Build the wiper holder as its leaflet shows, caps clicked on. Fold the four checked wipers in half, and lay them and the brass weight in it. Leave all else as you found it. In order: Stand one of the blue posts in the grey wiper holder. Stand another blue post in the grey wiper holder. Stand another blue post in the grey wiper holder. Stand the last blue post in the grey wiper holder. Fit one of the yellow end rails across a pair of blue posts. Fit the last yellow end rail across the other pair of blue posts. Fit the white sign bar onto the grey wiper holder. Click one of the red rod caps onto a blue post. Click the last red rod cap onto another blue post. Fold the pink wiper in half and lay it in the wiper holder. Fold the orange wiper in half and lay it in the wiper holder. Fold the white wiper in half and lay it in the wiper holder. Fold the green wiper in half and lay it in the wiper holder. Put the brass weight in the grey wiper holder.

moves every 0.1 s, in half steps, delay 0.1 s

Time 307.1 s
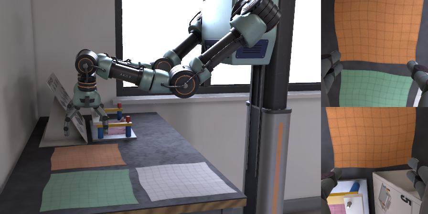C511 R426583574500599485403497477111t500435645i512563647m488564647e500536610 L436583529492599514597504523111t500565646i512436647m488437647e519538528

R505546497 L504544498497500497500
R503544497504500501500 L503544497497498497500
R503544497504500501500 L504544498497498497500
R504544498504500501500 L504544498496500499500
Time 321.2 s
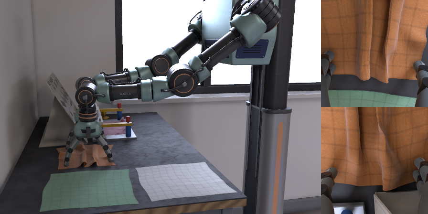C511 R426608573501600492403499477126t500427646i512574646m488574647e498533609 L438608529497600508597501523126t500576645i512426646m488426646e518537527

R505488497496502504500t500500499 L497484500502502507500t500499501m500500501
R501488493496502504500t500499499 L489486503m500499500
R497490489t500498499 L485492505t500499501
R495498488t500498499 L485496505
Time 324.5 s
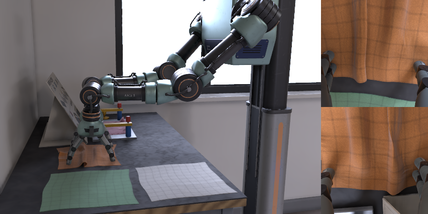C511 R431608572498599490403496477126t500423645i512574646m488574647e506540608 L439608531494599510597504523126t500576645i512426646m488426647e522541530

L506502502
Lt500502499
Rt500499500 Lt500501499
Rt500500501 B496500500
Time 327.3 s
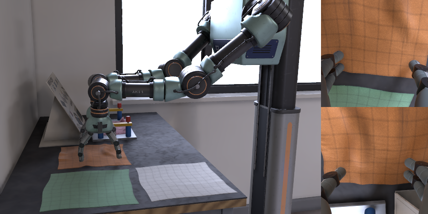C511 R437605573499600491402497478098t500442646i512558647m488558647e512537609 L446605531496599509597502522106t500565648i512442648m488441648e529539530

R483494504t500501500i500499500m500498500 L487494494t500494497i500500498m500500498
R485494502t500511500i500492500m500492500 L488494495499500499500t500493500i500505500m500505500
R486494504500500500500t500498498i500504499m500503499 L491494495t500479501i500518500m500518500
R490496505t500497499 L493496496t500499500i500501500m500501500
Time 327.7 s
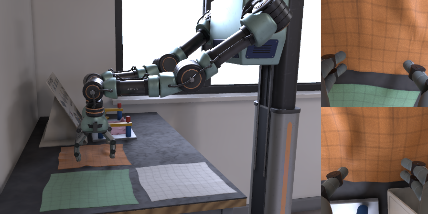C511 R433604574500600492402498478087t500448647i512551647m488552647e506532610 L443604529497600508598501521094t500557646i512446647m488446647e524534528

R496500504501502499500 L497500497i500495500m500495500
R501504501 L499504499i500490499
R503510500500500500500 L503510500
R504512501i500501500 L506514500t500501499
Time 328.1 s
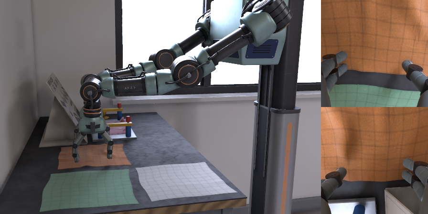C511 R432605574501600492402499479095t500443646i512555646m488555647e502527610 L441605529497600508598501521094t500557646i512446647m488445647e522530527

R506510502 L506510500i500499500
L503504500
hold
L504496501
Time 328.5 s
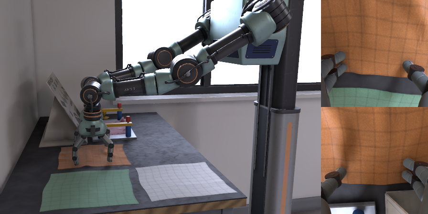C511 R432608574501600492402499479095t500443646i512556647m488555647e501524610 L441607529497600508598501521096t500557645i512444647m488444647e521529526

hold
hold
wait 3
L507496501
hold
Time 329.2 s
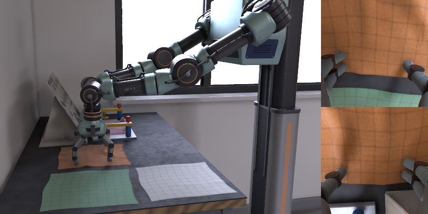C511 R431608574501600492402499479095t500443646i512556647m488555647e501525610 L441607529497600508598501521096t500557645i512444647m488444647e521529526

hold
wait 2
L503498500
R507500501 L503500500
R507502501 L504502501
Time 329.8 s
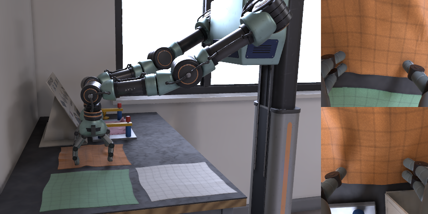C511 R432608574501600492402499479095t500443646i512556647m488555647e501525610 L442607529497600508598501521096t500557645i512444647m488444647e521530527

R507502501 L504502501
R507502501 L504504501
L503504500
Rm500501500 L503504500m500500499
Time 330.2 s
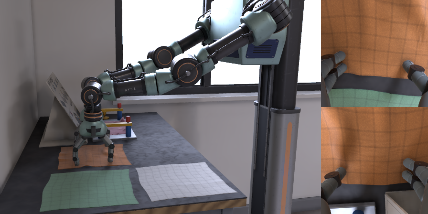C511 R431608574500600492402499479096t500443646i512556647m488555646e500523610 L442608529497600508598502522096t500557645i512444647m488444647e521529526

L504504501
hold
Lm500498500
hold
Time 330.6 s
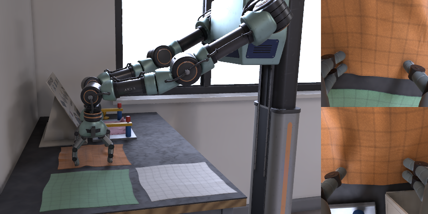C511 R432608574500600492402499479096t500443646i512556647m488556646e500523610 L441608529497600508598502522096t500558645i512444647m488445646e520528526

Rm500501501 Lt500499501
hold
Lm500498501
Lt500499500
Lt500499500
R507504501500500500500t500502500i500499500m500499500 Lm500499500
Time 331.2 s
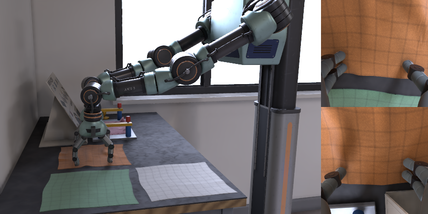C511 R431608574500600492402498479096t500443646i512556647m488555647e500523610 L442608529497600508598501522095t500557646i512444647m488445647e520527526

R507502501t500505500i500496500m500497500 Lt500494500i500504500m500504500
Rt500511501i500492501m500493501 Lt500489501i500509501m500508501
R504502501t500514501i500489501m500490501 Lt500485501i500511501m500511501
Rt500514500i500490500m500488500 Lt500484500i500510500m500512500
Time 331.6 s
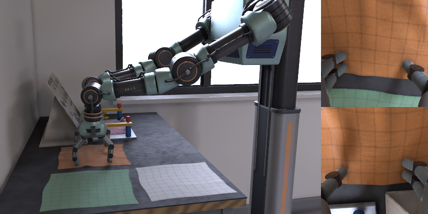C511 R432608574500600492402498479091t500445646i512552647m488555647e501525610 L441608529497600508598502522092t500556645i512447647m488446647e520528526

Rt500515500i500491500m500487500 L506504500t500485500i500508500m500512500
R506504502t500511499 Li500506500m500511500
Rt500507500i500497500 Lt500493500i500503500
Rm500494500 L506502500m500507500
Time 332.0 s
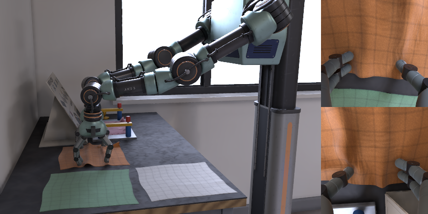C511 R432608574500600492402498479070t500457646i512541647m488547647e501524610 L442608529497600508598501521072t500544646i512458647m488453647e520528526

Rt500499500i500501500m500496500 Lt500498500i500499500m500505500
Rt500495500i500505500m500499500 Lt500504500i500495500m500500499
Rt500492500i500508500m500502500 Lt500508500i500492500m500497500
Rt500491500m500503500 Lt500508499m500496500
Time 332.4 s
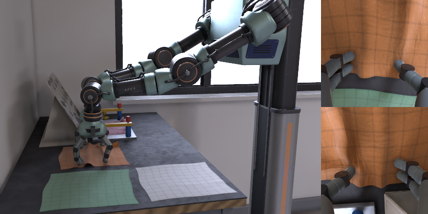C511 R431608574499600492402498479069t500458646i512542647m488546647e501524610 L441608529497600508598502521068t500542646i512458647m488455647e521528526

Rt500491500 L507502501t500509499m500495500
Rt500492500m500504500 Lt500507499
Rt500493499 Lt500502500m500495500
Rm500504500 L504504501
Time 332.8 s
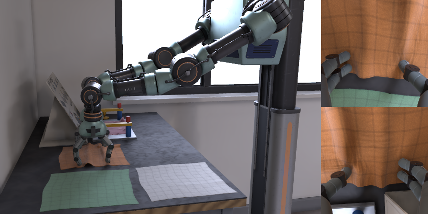C511 R431608574499600492402498479079t500451646i512548647m488547647e501525610 L442608529497600508598502521081t500551645i512452647m488453646e521528526

Lt500498501m500495501
Lm500494501
Rt500499500 Lt500498500
R504502501499500499500m500503500 Lm500493500
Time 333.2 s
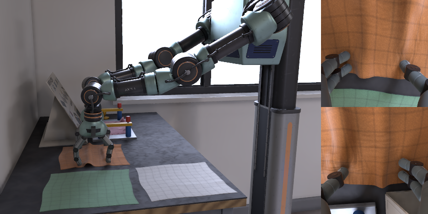C511 R432608574499600492402498479085t500447645i512548647m488549646e501525610 L442608529496600508598502522082t500551646i512451647m488453647e520528526

Rt500501500
hold
Rt500500501i500503499m500506500 Lt500501500i500498499m500490500
R504498501i500503500 L504498501t500502500m500489500
R504492501t500498501i500504500m500508501 L506492500t500503501i500497500m500488500
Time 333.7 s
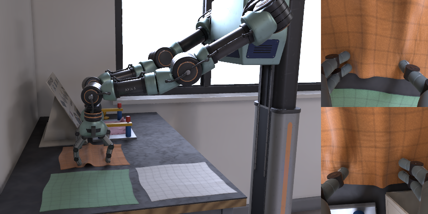C511 R432608574499600492402498479085t500447645i512549647m488549646e501525610 L442608529496600507598502522081t500550645i512451647m488453647e520528526

R504488501t500489500i500511500m500516499 L506490500t500511500i500489500m500481498
R506486502t500488500i500511500m500512500 L504488501499500499500t500511500i500489500m500488499
R507484504t500493500m500505500 L506482502m500496500
R506482502501500499500m500499500 L506480502m500503501
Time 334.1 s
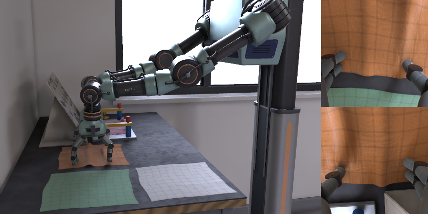C511 R431607574500600492402498479105t500439646i512558647m488563647e503527610 L441607529497600508598501522103t500559646i512442647m488435646e521529527

R504480501m500497500 L506482500500502500500m500505501
R503480500 L503482500499502499500m500503500
R504484501 L503484500
R504486501501500501500 L504486501
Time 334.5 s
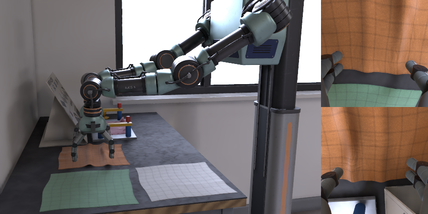C511 R432603574501600492402499479108t500437646i512562647m488562647e503528610 L442604529498600507598501521107t500563646i512439647m488438647e522530527

hold
L504496501
hold
hold
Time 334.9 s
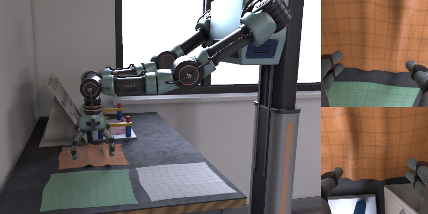C511 R432602574500600493402499479108t500437646i512562647m488561647e504529610 L442602529498600506598501521107t500563645i512439647m488438646e522531528

hold
hold
R503498503
hold
hold
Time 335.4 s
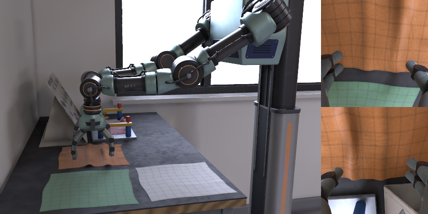C511 R432602574500600493402499479108t500437646i512562647m488561647e504529610 L442602529498600506598501521107t500563645i512439647m488438646e522530528

hold
B497501500
B487502500
B477504500
R511492502500500500500 B474504500
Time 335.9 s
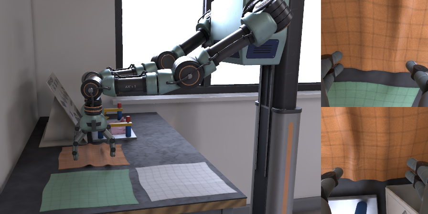C511 R434603574501600493402499479108t500437646i512562647m488561647e505528610 L444603529498600506598500521107t500563645i512439647m488438646e524530528

B484503500
hold
hold
hold
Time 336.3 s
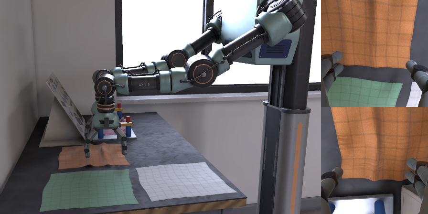C511 R442601575500600493402499479108t500437646i512562647m488561647e512528610 L452601529497600506598502521107t500563645i512439647m488438646e531530528

hold
hold
hold
L507494501500500500500
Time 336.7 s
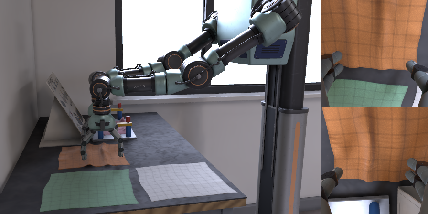C511 R440602574501600493402499479108t500437646i512562647m488561647e512528610 L450602529498600506598501521107t500563645i512439647m488438646e531531528

R501500501
hold
hold
R506502502 L503500503
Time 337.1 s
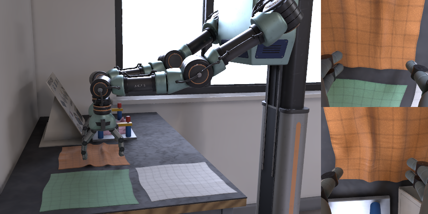C511 R440602574501600493402499479108t500437646i512562647m488561647e512528610 L450602529498600507598500521107t500563645i512439647m488438646e530530528

R507506504501500501500 L506506505499500501500
R506514505 L503514508
R503516505501500501500 L502518510497500500500
R502516504501500501500 L501514508
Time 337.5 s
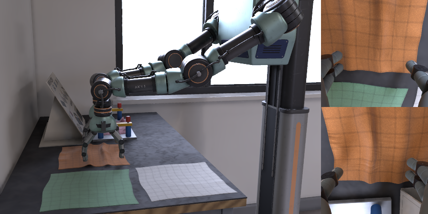C511 R440605575500600494402499479108t500437646i512562647m488561647e512527610 L450605530498600506598501521107t500563645i512439647m488438646e530529528

R502510504 L502512507
R504504504501500501500
L506498502499500501500
L507496501
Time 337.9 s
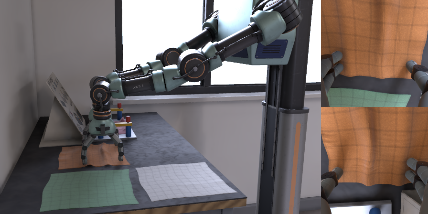C511 R440607576500600495402499479108t500437646i512562647m488561647e510525610 L449607531498600505598501521107t500563645i512439647m488438646e527525528

hold
hold
hold
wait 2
R507494501
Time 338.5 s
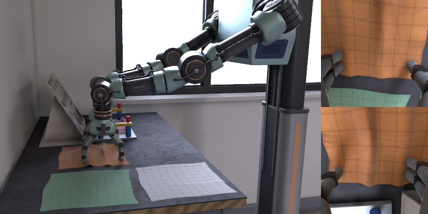C511 R440607575500600495402499479108t500437646i512562647m488561647e510525610 L450607531498600504598501521107t500563645i512439647m488438646e528526529

hold
hold
R504498501
hold
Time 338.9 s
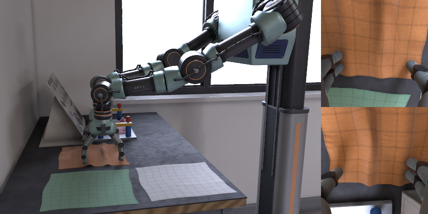C511 R440607575500600495402499479108t500437646i512562647m488561647e511526610 L450607531498600504598501521107t500563645i512439647m488438646e528526529

hold
R506500502 L504500501
R506502502 L504502501
R506502502 L506502500
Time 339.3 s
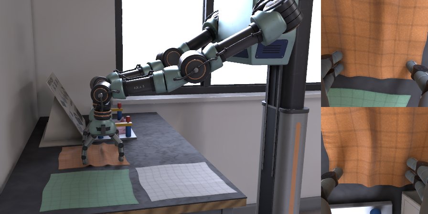C511 R440608575500600495402499479107t500437646i512562647m488561647e510525610 L450608531498600504598501521107t500563645i512439647m488438646e528526528

R504502501 L506502500
hold
hold
R506502502t500501499 L506502500
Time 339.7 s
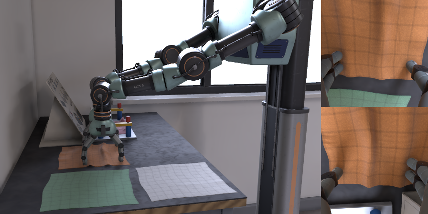C511 R440608575500600495402499479108t500437646i512562647m488561647e508522610 L450608531498600504598501521107t500563645i512439647m488438646e527524528

Rt500504500i500498500m500497500 L507504501t500497501i500503501m500503501
R509502502t500513501i500491501m500490501 Lt500491501i500507501m500507501
R509502502t500524502i500482502m500481502 L510504501t500482502i500514502m500514502
R509504502t500531500i500477501m500476501 L510504501t500472501i500520501m500521502
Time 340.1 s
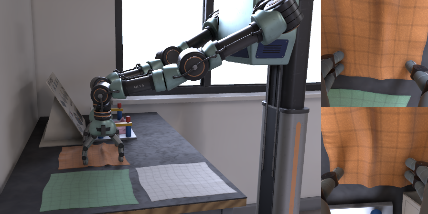C511 R441608575500600495402499479100t500440646i512557647m488559647e509524610 L450608531498600504598501521102t500561646i512443647m488440647e527524528

R509504502t500529499i500480500m500477500 Lt500467499i500522500m500526501
Rt500520498i500489499m500484499 L504506501t500475498m500520499
R504506501t500509498i500495498 L504508501t500486497i500507498
Rt500502499m500493499 Lt500500499m500509498
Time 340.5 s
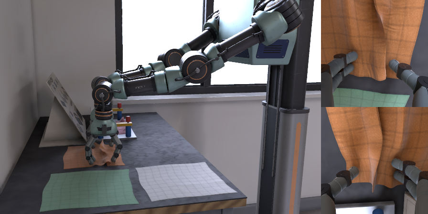C511 R441608575500600495402499479055t500466646i512536648m488540647e511526610 L450608531497600504598502521053t500531645i512465648m488457648e528527529

Rt500507498i500493498m500488498 Lt500494499i500510498m500517498
Rt500504499i500495499m500490499 Lt500496500i500507499m500515499
Rt500503500i500497500m500492500 Lt500499500i500504500m500512500
Ri500499500m500494500 Lt500499500i500502500m500509499
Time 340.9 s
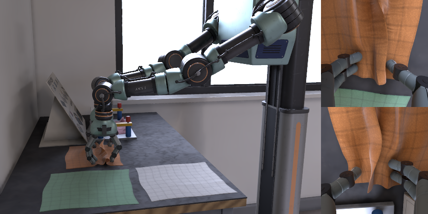C511 R441608575499600495402498479046t500470644i512530646m488534646e512528610 L450608532496600504598503521042t500527645i512472646m488464646e529528529

Rt500500501 Lt500501500
Li500501500
Rm500496500 Lm500507500
Rm500496500 Li500499500m500506500
Rt500499500 Lt500502500
Lt500502501m500505500
hold
Ri500501501m500497500
hold
R509502502t500498501 L510502501t500502501i500499501m500504500
R509496502t500490503i500509502m500506502 L510496501t500511503i500490503m500496502
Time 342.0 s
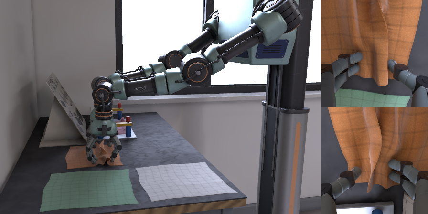C511 R441608575499600495402498479046t500469645i512531647m488533646e512528610 L450608532497600504598502521042t500529645i512472646m488466647e529528529

R509488502t500477503i500525502m500523502 L510490501t500526503i500473503m500479502
Rt500468501i500531500m500533500 L510490501t500537500i500467500m500471500
R506492502t500471498i500528498m500529498 L507492501t500531498i500470498m500469498
R506494502497500500500 L504494501503500500500t500520496m500482497
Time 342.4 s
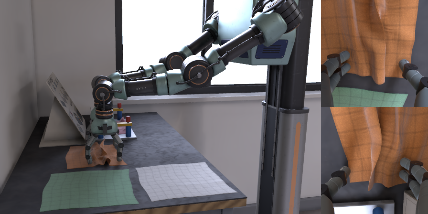C511 R442607575500600495402499479095t500444648i512556649m488557649e513530610 L451607532498600504598501521095t500558648i512445649m488445649e531530529

Rt500491498 L504494501t500508498i500491498
R504496501497500500500 L506494500501498501500
L506496502501500501500m500499500
R506494500497500500500i500501500 L504494501501500501500t500499500
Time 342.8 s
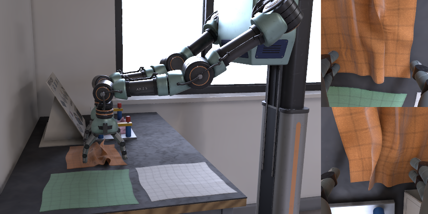C511 R442606575500600493402498479119t500431646i512567647m488568647e514531610 L451606532497600506598501522121t500570645i512432647m488432646e531531529

L504494501504500501500
R504494501497500500500
L504496501
R506496500497500500500 L504494501501500501500
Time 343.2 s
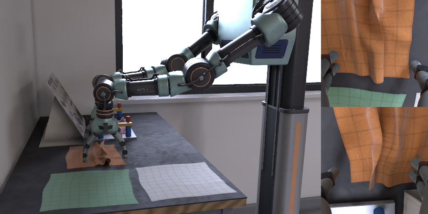C511 R442605575500600491402498479120t500430645i512568647m488568646e515532611 L451606532497600508598501521120t500569645i512432647m488432646e532532529

R506496500 L506494502
R506496500497500500500 L506496502501500501500
R504494498 L504494501503500503500
R506494500497500500500 L504494501
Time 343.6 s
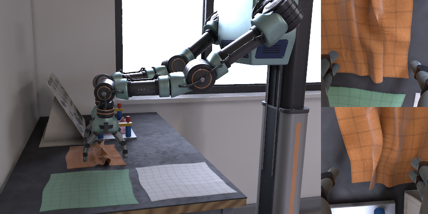C511 R442605575500599490402498479120t500430645i512568647m488568646e515533611 L452605532496600509598502521120t500569645i512432647m488432646e533533529

R506494500497500500500 L504496501503500500500
R504496501497500500500 L506496502503500500500
R504496501
R504496501497500500500 L504496501501500501500
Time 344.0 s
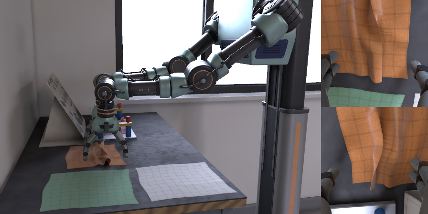C511 R443605575500599488402497479120t500430645i512568647m488568646e516534611 L452605533495599511598502521120t500569645i512432647m488432646e534534529

R506496500
L504494501501500501500
hold
R503496500 L503496500501500501500
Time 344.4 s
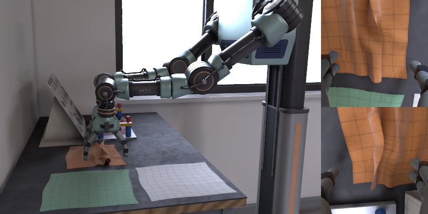C511 R443604574500599487402497479120t500430645i512568647m488568646e517535612 L452604533495599512598503521120t500569645i512432647m488432646e534535529

L503498500
hold
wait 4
R501498501
hold
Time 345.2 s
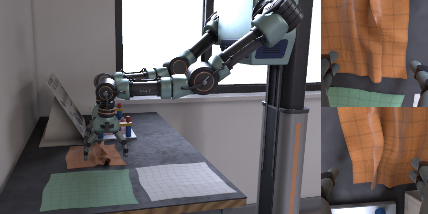C511 R443604574500599487402497479120t500430645i512568647m488568646e517535612 L452604533494599512598503521120t500569645i512432647m488432646e535536529

hold
hold
hold
B507501500
R503498500 B517501500
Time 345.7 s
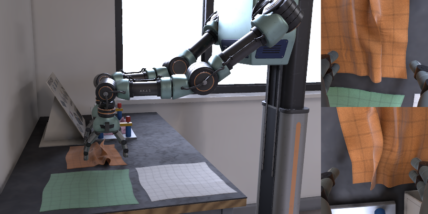C511 R443604574500599487402497479120t500430645i512568647m488568646e517535612 L452604533494599512598503521120t500569645i512432647m488432646e535536529

B524501500
B520501500
hold
R509492502499500501500
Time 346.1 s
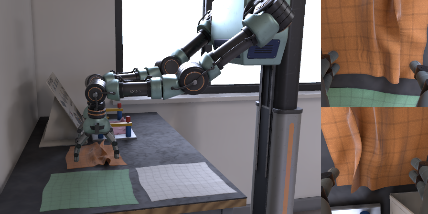C511 R434605572500599487402498479120t500430645i512568647m488568646e509534610 L443605530495599512598502521120t500569645i512432647m488432646e527535527

hold
hold
hold
hold
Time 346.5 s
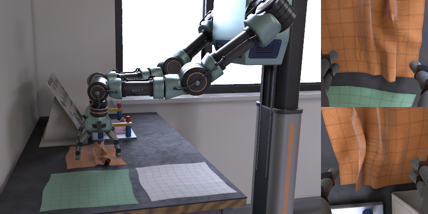C511 R436604572499599486402496479120t500430645i512568647m488568646e510535610 L446604531494599512598503521120t500569645i512432647m488432646e528536527

hold
hold
hold
hold
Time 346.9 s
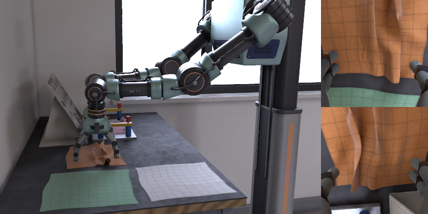C511 R435605572500599487402497479120t500430645i512568647m488568646e509535610 L444604531495599512598503521120t500569645i512432647m488432646e527536527

R501500501497500500500 L504500501501500501500
R499504501496500499500 L501504501504500501500
R497506500493500499500 L501506501506500502500
R497506500493500499500 L503506503507502504500
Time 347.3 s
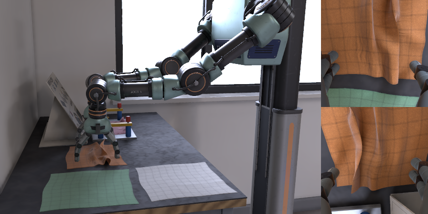C511 R435605572500599485402497479120t500430645i512568647m488568646e509535610 L444605531494599514598503522120t500569645i512432647m488432646e527536527

R499506501493500499500 L506506502507502504500
R501502501494500500500 L504504501
R501500501 L503502500503500503500
L503500500501500501500
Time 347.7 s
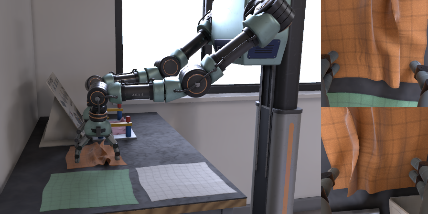C511 R434607572500598480402496479120t500430645i512568647m488568646e507534612 L445607531492598518598504521120t500569645i512432647m488432646e528537526

R503498500
hold
hold
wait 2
R503500500 L503500503
